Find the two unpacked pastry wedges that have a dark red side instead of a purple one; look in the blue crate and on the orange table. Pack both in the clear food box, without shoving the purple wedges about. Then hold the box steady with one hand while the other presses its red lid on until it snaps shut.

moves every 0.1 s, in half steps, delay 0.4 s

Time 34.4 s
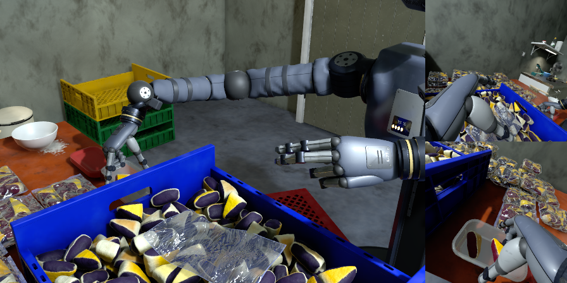C527 R442647492520595476425499434072t515488623i516606624m506543574r490540566l479539560e517609562 L539587404437547562577537551096t515512623i524395624m506394625r490460566l479461560e635639392

Rt500507502i500488502m500500497r500501498l500500498
Rt501513503i501482503r500500497l501500497
Rt501515502i501485502m500500497
Rt501517502i501485501m500500497r500500497l501501497
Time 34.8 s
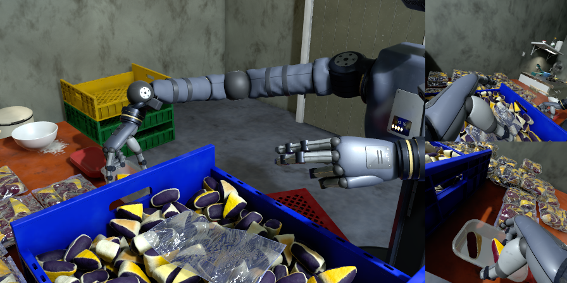C527 R442647492520595477425499434060t515496624i515599625m506543574r490540566l479539560e517609562 L539587404437547562577537551096t515512623i524395624m506394625r490460566l479461560e635639392

Rm500500497r500500497
Rt500516502m500500497l500500498
Rm500500497r500500497l500500498
R502496499
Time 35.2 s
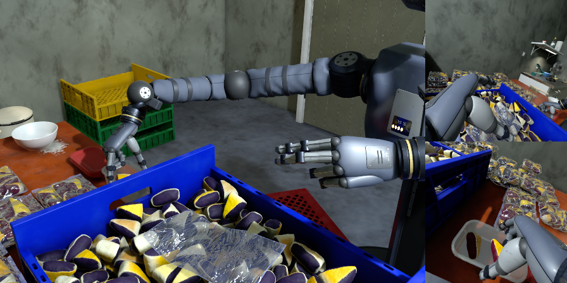C527 R442647492520595476425499434060t515495625i515596626m506544571r490540563l479539557e517609562 L539586404437547562577537551096t515512623i524395624m506394625r490460566l479461560e635639392

R502482499m500500497r500501497l500501498
R500464500
R500440500t501515502m500500497r500501498l500501498
R500420500
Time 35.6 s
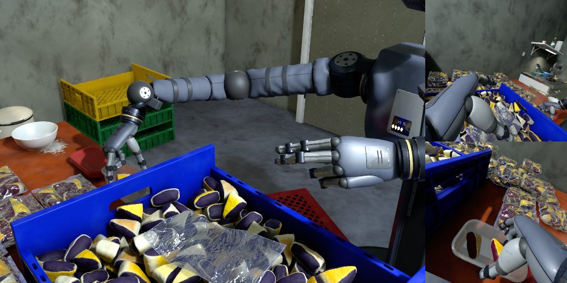C527 R442647492520595477425499434059t515496625i515596625m506544568r490540560l479540555e517609562 L539587404437547562577537551096t515512623i524395624m506394625r490460566l479461560e635639392

R500406500
R500400500501500497500m500501499r500501499l500501499 L500500500
R502398499 L487506511504500499500
R503398497500500500500 L469512527508498497500
